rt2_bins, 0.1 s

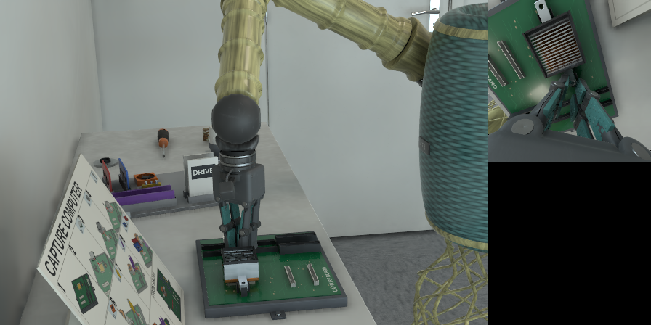R 634 261 58, 0 1 -100, 77 -63 0, 15. Camera 766 1522 626, -11 -94 -31, -99 12 -3

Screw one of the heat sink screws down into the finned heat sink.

0 130 127 128 128 127 169 222
